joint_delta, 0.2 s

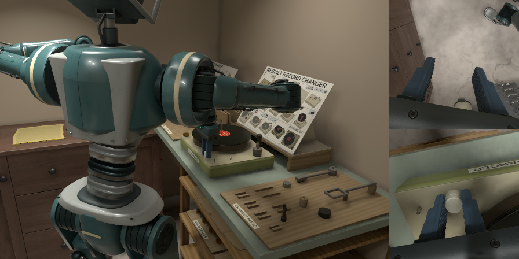R joints 78 39 -99 112 -106 79 -61, 388 -133 71, 1 -1 -100, 69 73 0, 21. L joints 128 85 -116 132 -79 96 -20, 307 330 252, 1 0 -100, -92 -39 -1, 50. Torso joints 494. Base. Camera -667 -520 583, 87 36 -35, 39 -92 1

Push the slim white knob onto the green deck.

R487495492487491486496479 L500495500495502500499500 T499 B500500500
